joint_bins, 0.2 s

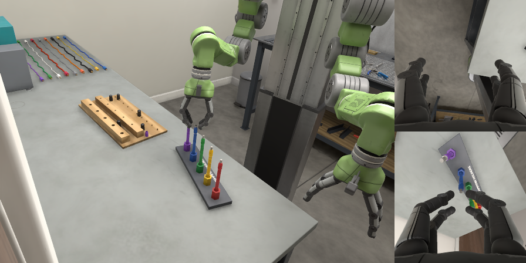R joints -13 -44 80 78 137 130 21, 420 -106 184, 16 10 -98, -58 81 -2, 20, tips 18 -18 147, 18 18 147, -18 18 147, -18 -18 147. L joints 26 -16 72 55 122 145 -174, 452 376 178, 0 0 -100, 0 -100 0, 126, tips 18 74 147, 18 -74 147, -18 -74 147, -18 74 147. Torso joints 840. Base. Camera 1054 394 670, -67 -51 -54, -65 76 8

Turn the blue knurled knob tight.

122 142 138 99 102 159 35 41 128 128 128 128 128 128 128 128 128 128 128 128 128 128 125 131 129 127 129 255 128 128 128 128 128 128 128 128 128 128 128 128 131 128 128 128
